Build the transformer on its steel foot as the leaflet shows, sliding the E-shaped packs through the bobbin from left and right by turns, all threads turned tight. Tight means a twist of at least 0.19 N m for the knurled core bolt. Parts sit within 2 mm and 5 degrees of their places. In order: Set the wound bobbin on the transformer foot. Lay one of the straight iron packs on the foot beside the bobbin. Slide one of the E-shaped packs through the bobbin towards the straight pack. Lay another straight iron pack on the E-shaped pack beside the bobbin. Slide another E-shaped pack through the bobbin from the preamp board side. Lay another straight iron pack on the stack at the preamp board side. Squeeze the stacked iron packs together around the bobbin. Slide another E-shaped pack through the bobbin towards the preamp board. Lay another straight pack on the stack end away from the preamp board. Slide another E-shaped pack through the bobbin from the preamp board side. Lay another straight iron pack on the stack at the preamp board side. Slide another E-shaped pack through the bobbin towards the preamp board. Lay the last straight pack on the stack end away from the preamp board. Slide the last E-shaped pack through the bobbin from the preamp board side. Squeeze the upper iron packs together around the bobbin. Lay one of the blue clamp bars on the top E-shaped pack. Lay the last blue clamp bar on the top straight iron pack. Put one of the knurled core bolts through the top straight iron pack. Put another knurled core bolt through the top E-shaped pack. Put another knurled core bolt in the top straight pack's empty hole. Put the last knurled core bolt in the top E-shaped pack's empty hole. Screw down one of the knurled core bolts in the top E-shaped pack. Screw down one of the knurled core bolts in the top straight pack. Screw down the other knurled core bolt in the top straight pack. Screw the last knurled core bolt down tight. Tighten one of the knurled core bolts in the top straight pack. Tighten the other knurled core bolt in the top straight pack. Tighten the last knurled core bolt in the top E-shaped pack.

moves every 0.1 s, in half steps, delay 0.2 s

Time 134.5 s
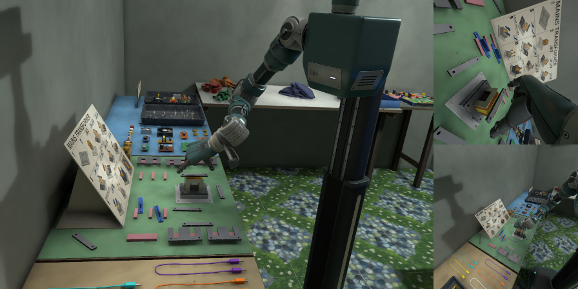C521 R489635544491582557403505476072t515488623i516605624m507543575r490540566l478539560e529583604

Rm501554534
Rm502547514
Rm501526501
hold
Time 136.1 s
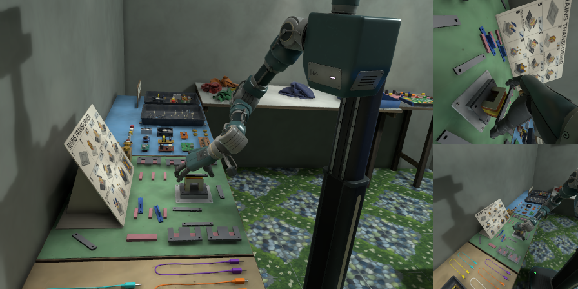C521 R489642545492582557403506477096t515488623i523606624m506607625r490540566l478539560e531585603

Rt500507501i500494500m500494500
Rt500503501i500501500m500498500
Rt500507503i500499501m500496501r500500499l500501498
Rt501511504i500496501m500494501r500500497l501500497
Rt501512503m500493501l501501497
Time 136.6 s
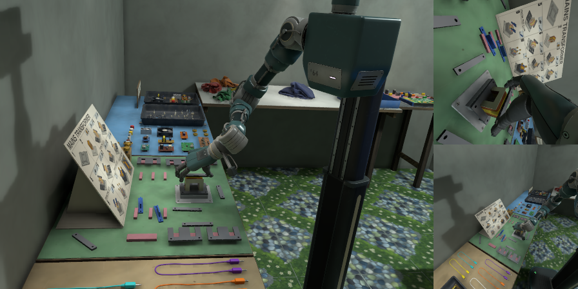C521 R489642545492582557403506477093t515491623i524597625m506602625r490540566l478539560e531585603

Rt500510502m500492500r500500497l501501497
Rt500509502m500491501r500500497
Rr500500497l500500498
Ri500499500r500500497l500500498
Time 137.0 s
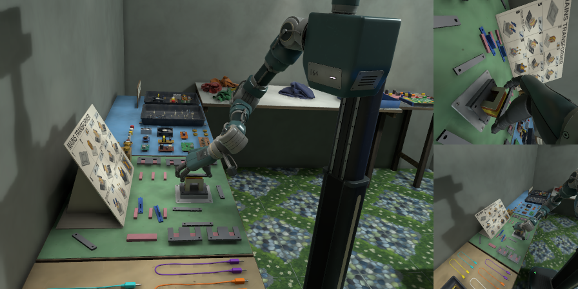C521 R489642545492582557403506477088t515495625i524593626m506603625r490540563l479540556e531585603

R504494492
R505484485r500501497l500501498
R506484470
R511492454
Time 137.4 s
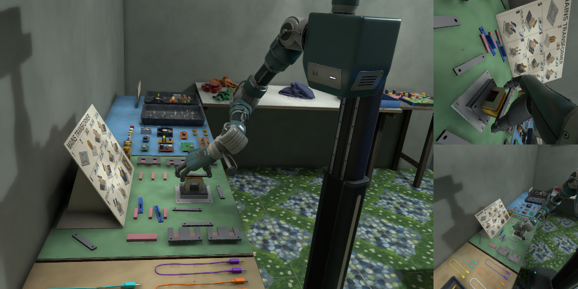C521 R489642545492582557403506477087t515495625i524593626m506603625r490540559l479540554e530585603

R511506454t499507501m501490500r500501499l500501498
R510524464
R507540483
R504548499500500500500t498509501i500499500r499501499
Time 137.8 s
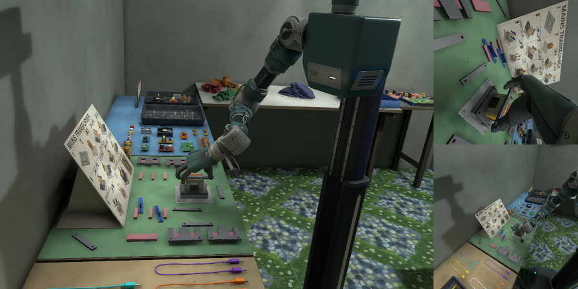C521 R491640536492582557403506477087t516495625i524592626m506603625r490541557l478541552e530589596

R502546506
R502534506
R501518504
R501506502
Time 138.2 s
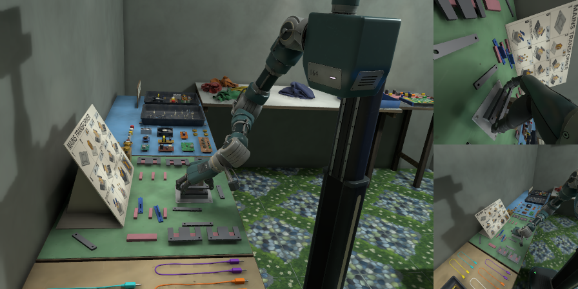C521 R491650535492582557403506478087t515495625i524592626m507602625r490542556l478542551e533591593

Rt500509502m499490501
hold
hold
hold
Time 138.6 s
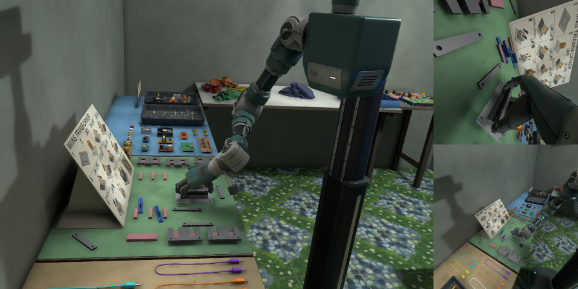C521 R491652536492582557403506478087t515495625i524592626m506602625r490542556l478542551e533591593

hold
R503500501503502501500
R501502502503502503500
R500504500503502503500
R503506501
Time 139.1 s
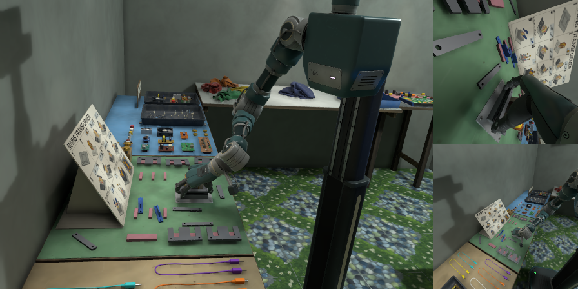C521 R491652536492581558403506478087t515495625i524592626m506602625r490542556l478542551e533591593

hold
hold
hold
hold
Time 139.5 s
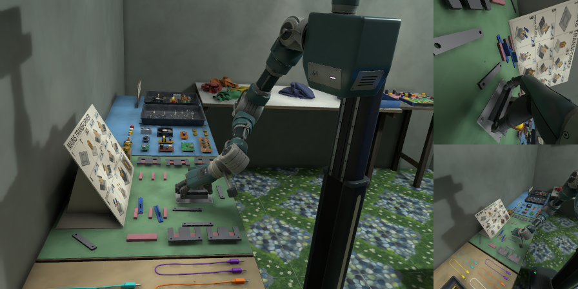C521 R490653536491580559402505479087t515495625i524592626m505602625r490542556l478542551e533592592

Rt499504500m501495500
Rt500499500m500499500
Ri500501500m500501500
Rt500499500i500502500m500502500
Rt500499500i500503500m500502500
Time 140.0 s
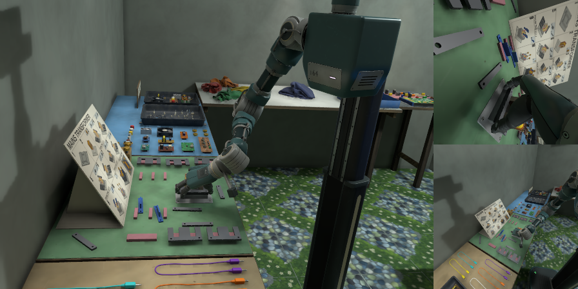C521 R491653536492580559402505479089t515494625i524592626m506603625r490542556l478542551e533592592

Rt500498499i500504500m500502500
Rt500496499i500507500r500500503l500499503
Ri500507499r500499504
Rt500497499i500507498r501497504l501498506
Rm501500500r500499505l500499503
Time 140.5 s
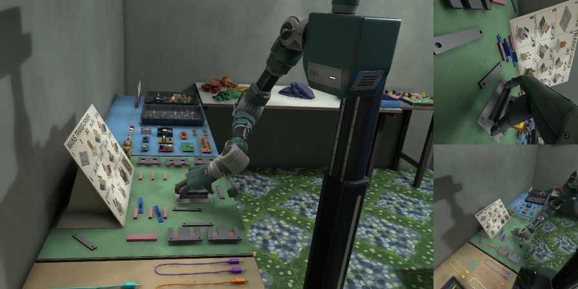C521 R491654536492580559402505479096t515490624i524600626m506606625r490542558l478541552e534592592

Ri500506498r500499505l500500503
Rr500501503l500500502
Rr500500502
Rr500500502
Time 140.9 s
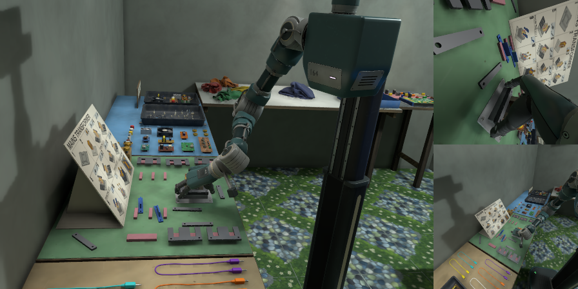C521 R491653536492580559402505479096t515488623i524602625m506606625r490540564l478540557e534592592

Rl501500501
hold
hold
Rl500499501
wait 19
Rt500508501i500497500m500497500
Rt500510501i500495500m500495500
Rt500508501i500497500m500495500
Rt500502501m500499500
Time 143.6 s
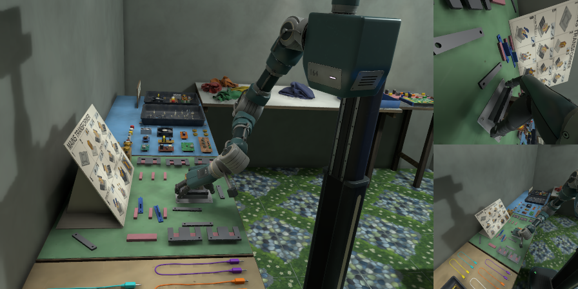C521 R491653536492580559402505479096t515490623i523603625m507605625r490540566l478539560e534592592

hold
hold
Rt500503501i501508498m500498501
Rt500508501i500505499m500495501r500500498l501500499
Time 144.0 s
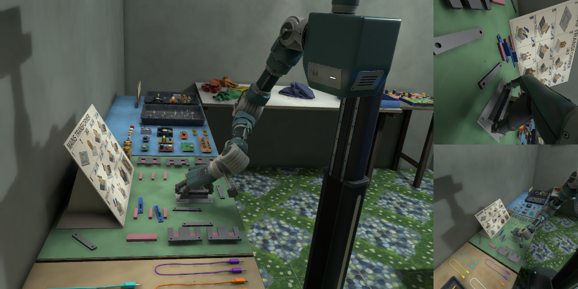C521 R491653536492580559402505479090t515495624i523595627m506604625r490540566l478539560e534592592

Rt500512502i500501500m500493501r500500497l501500497
Rt500513501m500492500r500500497
Rt500511501r500500497l501500497
Rm500491501r500500497
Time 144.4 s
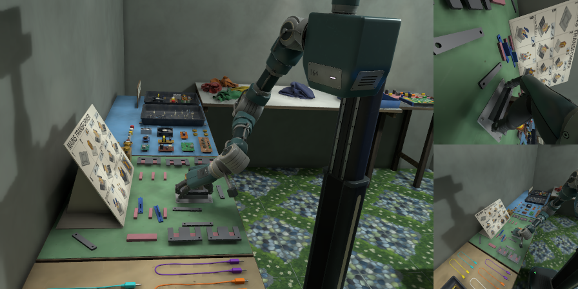C521 R491653536492580559402505479090t515497625i523600626m506604625r490540565l479539558e534592592

Rr500500497l501501498
Rr500500497l500500498
hold
Rr500501497l500500498
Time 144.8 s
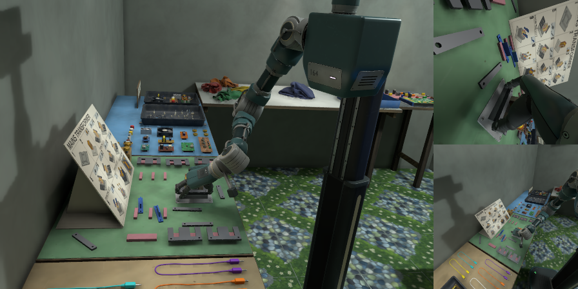C521 R491653536492580559402505479088t515498625i523598627m506604625r490540560l479540554e534592592

R501496497
R502494499
R502494499t499509501r499501499l500501499
hold
hold
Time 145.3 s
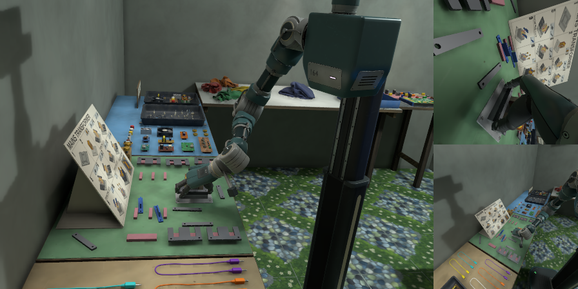C521 R491653536492580559402505479088t516498625i523598627m506604625r490541558l479540552e533592592

Rr500501499l500501499
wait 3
R503500501503496501500
R503500503504494501500
R503502501
R502504499
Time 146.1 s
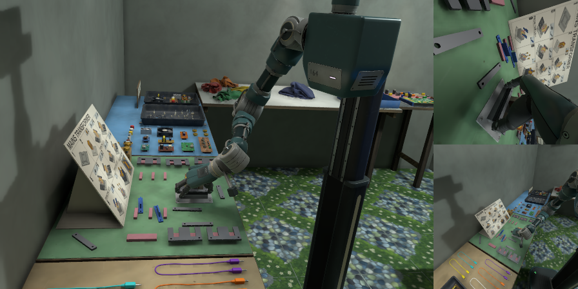C521 R491653536491580559403505478088t515498625i523598627m506604625r490542556l478541551e533592592

hold
hold
hold
Rt499505501m500495501
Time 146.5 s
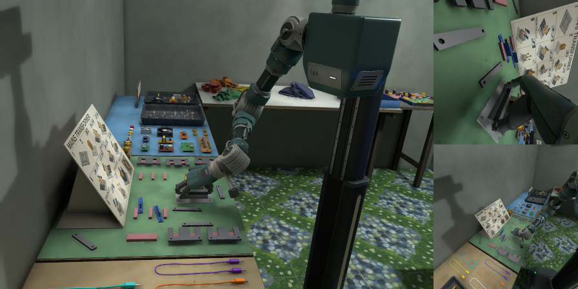C521 R491653537490579560403506477088t515498625i523598627m506604625r490542556l478541551e533592592

Rt501500500m500499500
Rt500499500i500501500m500501500
Rt500499500i500502499m500502500
Rt500498500m500501500
Rt500498500i500501500
Rt500497500
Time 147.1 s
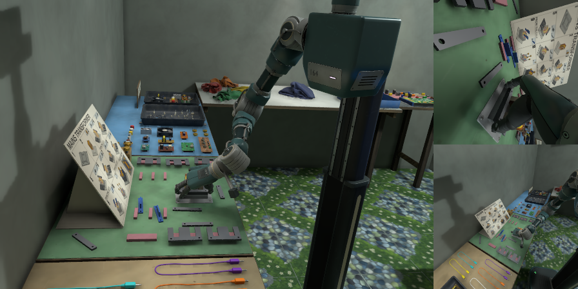C521 R491653537490579560403506477092t515496625i523599626m506606625r490542556l478541551e533592592

hold
hold
hold
hold
hold
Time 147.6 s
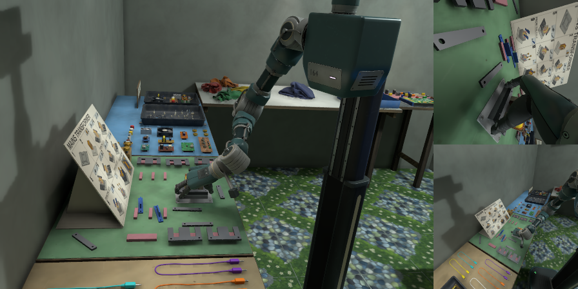C521 R491653537490579560403506477095t515493624i523599626m506606625r490542556l478541551e533592592

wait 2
R505482492
R505462483e488496496
R503440480e482492496
R498428490498500501500t500496499i500503499r500498503l501498502e481488505
R474436529491500499500i500505499r500498506l501498505
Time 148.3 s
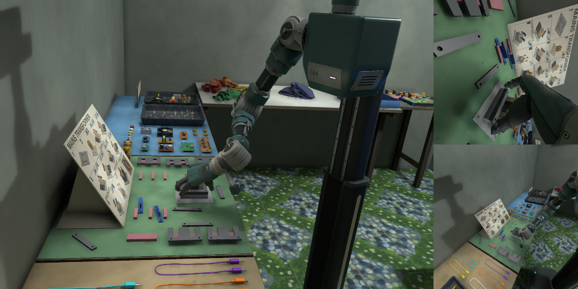C521 R491648535490579560403505476095t515493624i523599626m506606625r490542556l478541551e532591592

R449452570482502498500t500496499i500505498r500500505l500499504
R432468595477502496500r500500503l500500503
R428478601475502496500i500502499r500500502l500500502e487412611
R427486603474502499500r500500502e489402604
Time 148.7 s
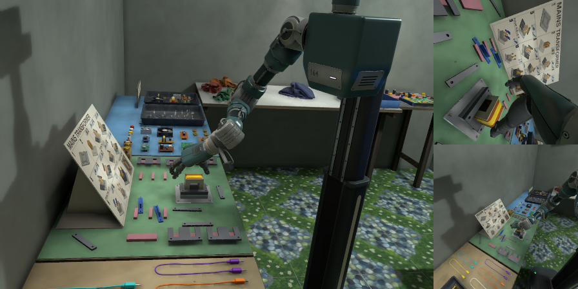C521 R483636543491585553403504477096t515488623i523604625m506606625r490541562l478539555e529585601

R428492601474502499500i500501500r500500502l500500502e494396594
R428494601473502497500r500500502
R427496603473502497500r500500502l500500502
R427500603473502497500
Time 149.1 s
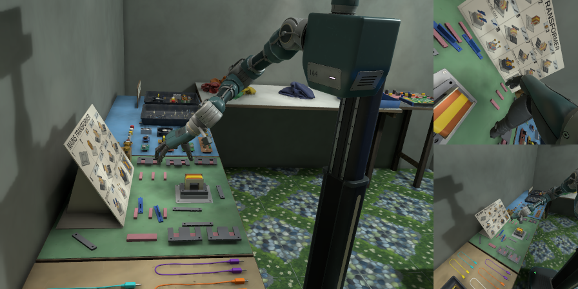C521 R467635565494593536403503477096t515488623i523606624m506606625r490541564l478539558e527565623

R429508602475500496500l501500501
R430524600476500498500
R434538594476502498500
R443546582480502497500
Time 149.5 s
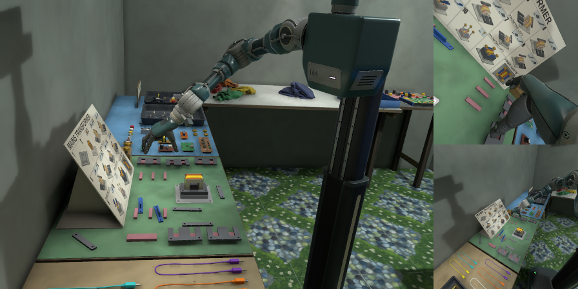C521 R451636587498598518402502478096t515488623i523606624m506606625r490541566l479539559e525545634

R451546569482502498500
R465536549487500500500
R477522532492500501500
R491510516
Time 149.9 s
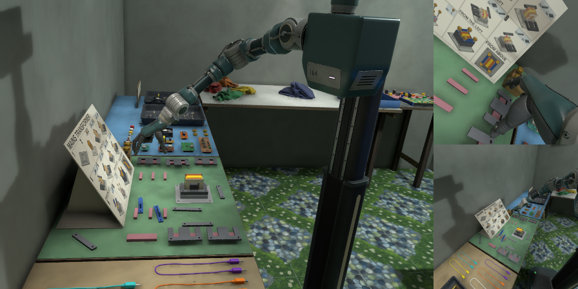C521 R439646603500600503402501480096t515488623i523606624m506606625r490541566l479539559e523545632

hold
hold
hold
Rm500502500
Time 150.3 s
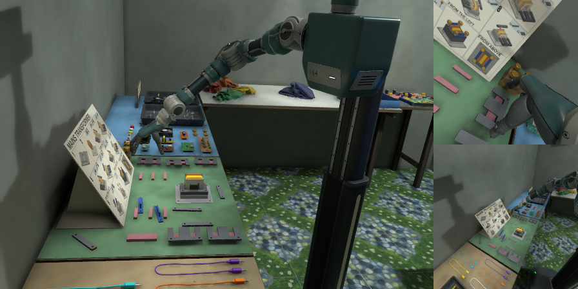C521 R436648606500600500402500479096t515488623i523606624m506605625r490541566l479539559e520546630

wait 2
Re511514500
R505498496500502500500m499502500e520526501
Re523530500
R506498498e525534499
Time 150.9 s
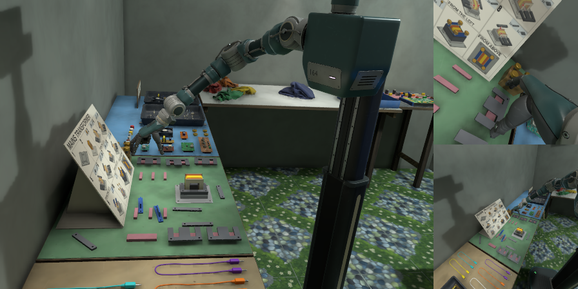C521 R436648606500600500402500479096t515488623i523606624m507605626r490541566l479539559e521548630

Rm500502499e526538497
Re527542492
R504498499e528544488
Re529548485
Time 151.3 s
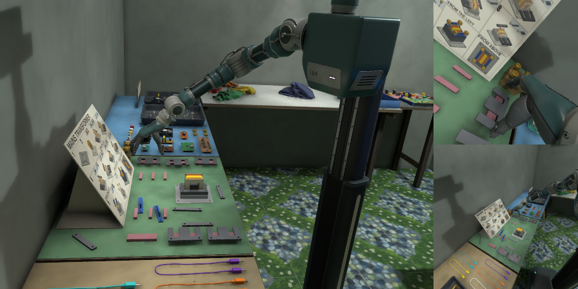C521 R437649606500600500402500480096t515488623i523606624m506607626r490541566l479539559e527555630

R504500501e529552481
Re529554475
Re526554467
Rm500499500e522554462
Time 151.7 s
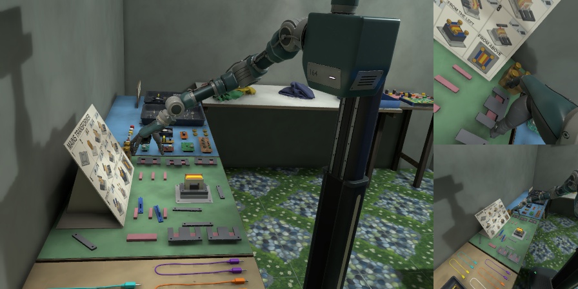C521 R437648606500600500402500480096t515488623i523606624m506607625r490541566l479539559e533565627

R504500499e518554457
R506500498e517552453
Re511550449
Re505538456
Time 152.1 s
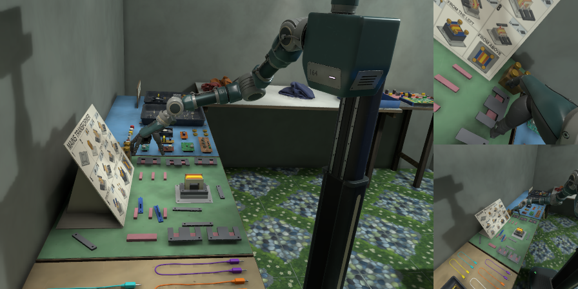C521 R437649606500600500402500480096t515488623i523606624m506607625r490541566l479539559e539576620

R504500499
hold
hold
hold
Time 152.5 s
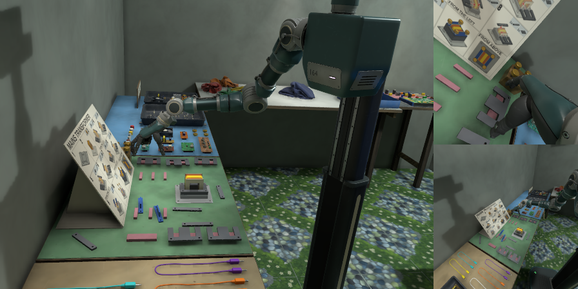C521 R437649606499600500402499480096t515488623i523606624m506607625r490541566l479539559e541584612

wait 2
Rr500499505l500499502
Ri499500500m499500501r499502528l502496514
Ri498500500m498500501r496530552l499512540
Rr497559547l493546545
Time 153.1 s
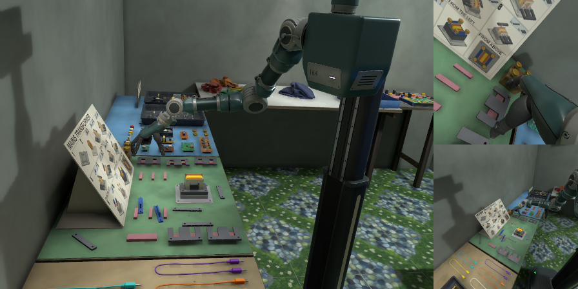C521 R437649606499600500402499480096t515488623i523606624m506607625r490540567l479539560e541584612

Rm499499500r499556524l492566524
Rr501535504l495547503
Rr501516498l499523493
Rr500505499l500506497
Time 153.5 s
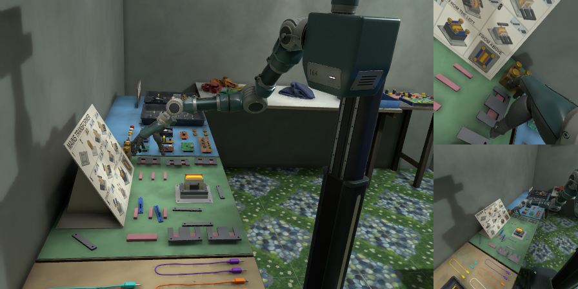C521 R437649606499600500402500480096t515488623i521606624m504607626r487591623l473581610e541584612

R505508496500502500500t500502501i500499501
R508524493t500510502i499495501m500497500
R509532490t500504501i500498501m500498500
R506528494t500499500
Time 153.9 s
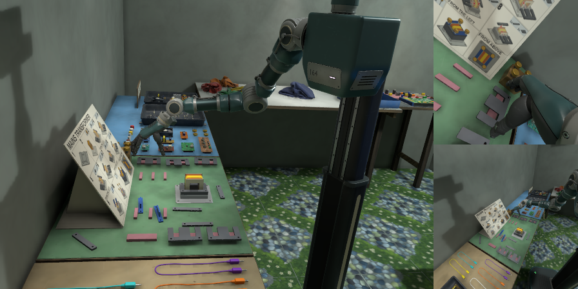C521 R437649606499600500402499480096t515488623i521605624m504606626r488605622l472602604e541584611

R499518498i500501500
R495506498500500500500
R495498498
hold
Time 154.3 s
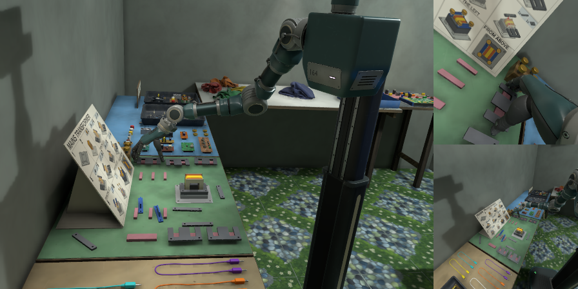C521 R437656605500600500402500481096t515491624i521604625m504604626r488604622l472601604e540586609

R502498499
R506498500t500501500
hold
hold
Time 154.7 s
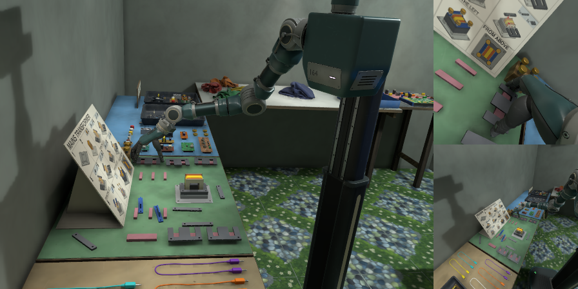C521 R437656605500600500402500480096t515489623i521603625m504603626r488604622l472601604e539586608

hold
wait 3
R504496499
hold
R504498499
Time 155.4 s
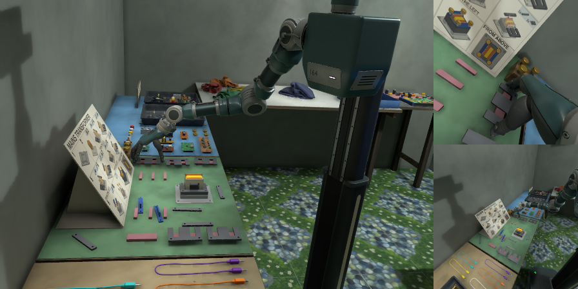C521 R437656605500600500402500480096t515490623i521604625m504604626r488604622l472601604e540586609

hold
Rt500501501i500501500m500499500r500502500
Rt502511502i501506498r499507498l499503499
Rt502510502i501505499
Rt501498499i501505498l498504498
Rt500496500i500505498m499498500l498506496
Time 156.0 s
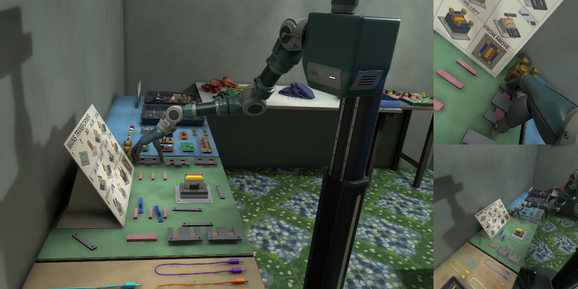C521 R437656605500600500402500480096t515492624i521605624m504603626r487607622l472602603e540586609

Ri500503499m499496500
Ri500502499l499504497
Rm500496500
Rm500497500l500501500
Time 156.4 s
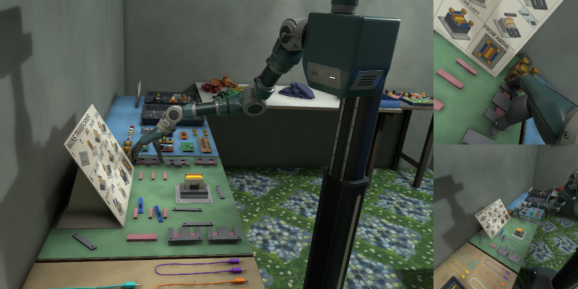C521 R437656605500600500402500480096t516491624i522612622m504603625r487611620l470608600e540586609

Rm501499500
Rm501501500
Rm501503500
hold
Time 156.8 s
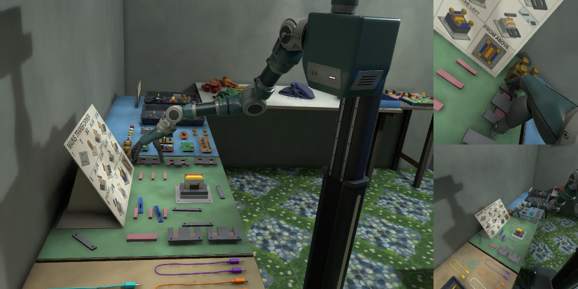C521 R437656605500600500402500480096t516490624i522610623m504600625r487611620l469610599e540586609

Rm500501500
Rt500502500
Rt501506501
Rt501508501
Rt502511501
Rt502512501m499499500
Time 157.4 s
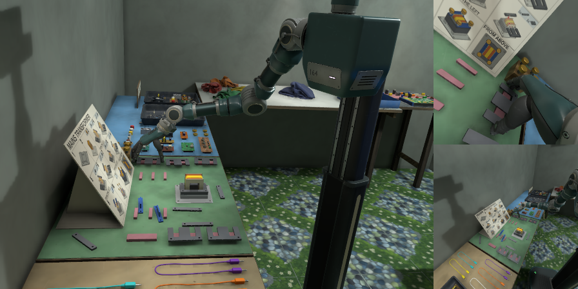C521 R437656605500600500402500480096t516492624i522610623m504603625r487611620l470609599e540586609

Rt502514500m499497500
Rt502517500m499493501
Rt502521500m500491501
Rt502523499i500504498
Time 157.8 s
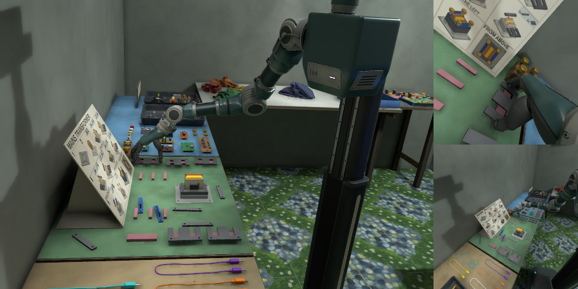C521 R437656605500600500402500480093t519500625i522610622m504606625r487611620l470609599e540586609

Rm502490501
hold
hold
Ri501500500m501495501
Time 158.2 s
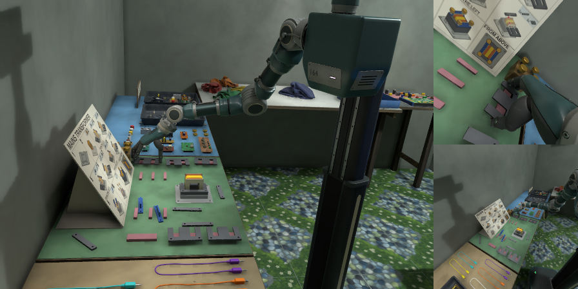C521 R438656605500600500402500480092t520503625i522612622m503607624r487611620l470609599e540586609

Ri500501500m500498501
Ri500503499
hold
Rt501518499i500499500
R497498497i500498501
